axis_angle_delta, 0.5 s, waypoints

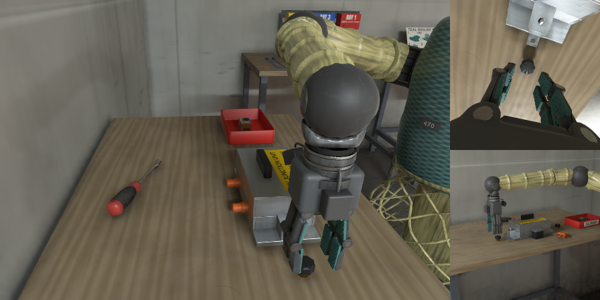R 834 253 65, 0 1 -100, -95 32 0, 48. Base. Camera 1116 522 409, -40 -80 -44, -90 44 2

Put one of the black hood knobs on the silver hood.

position: 0.1 -0.2 -3.5; rotation: 0.89 -0.36 0.27 0.1
base: 0.0 0.0 0.0
